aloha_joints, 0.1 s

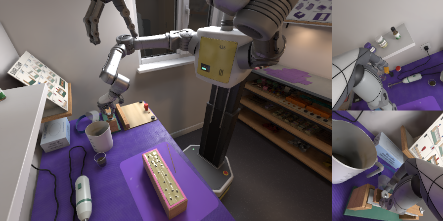R joints 72 58 -79 93 -131 86 -97, 652 -325 143, -14 -22 -96, 84 -54 0, 7, tips 16 34 134, 17 67 136, 7 47 73, -11 45 65. L joints 110 38 -62 88 78 -98 72, 675 -6 606, 0 0 -100, -100 0 0, 104, tips 9 10 133, 25 -112 135, 6 -113 135, -11 -113 131. Torso joints 881. Base. Camera 893 461 687, -54 -61 -58, -74 67 -1
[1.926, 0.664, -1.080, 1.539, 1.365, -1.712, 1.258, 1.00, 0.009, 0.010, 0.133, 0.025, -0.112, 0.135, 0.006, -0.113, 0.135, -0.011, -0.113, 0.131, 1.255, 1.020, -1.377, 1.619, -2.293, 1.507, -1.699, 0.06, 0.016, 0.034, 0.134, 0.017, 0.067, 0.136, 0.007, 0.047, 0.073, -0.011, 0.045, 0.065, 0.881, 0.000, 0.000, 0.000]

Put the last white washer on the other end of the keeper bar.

[1.926, 0.664, -1.080, 1.539, 1.365, -1.712, 1.258, 1.00, 0.009, 0.010, 0.133, 0.025, -0.112, 0.135, 0.006, -0.113, 0.135, -0.011, -0.113, 0.131, 1.256, 1.021, -1.376, 1.622, -2.292, 1.509, -1.698, 0.00, 0.016, 0.039, 0.133, 0.018, 0.061, 0.135, 0.006, 0.047, 0.073, -0.011, 0.045, 0.065, 0.881, 0.000, 0.000, 0.000]
